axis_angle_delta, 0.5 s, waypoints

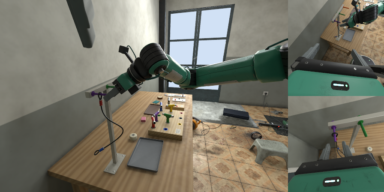R 671 -164 449, 79 -4 -62, -6 -100 -1, 41. L 591 133 642, 33 -65 -68, -94 -28 -19, 110. Camera 430 265 615, 25 -91 -34, -97 -25 -3

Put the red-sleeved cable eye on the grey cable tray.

right position: 2.3 -0.1 -1.9; gripper: 3.7
left position: 0.0 0.0 0.0; rotation: 0.77 0.45 -0.46 0.1
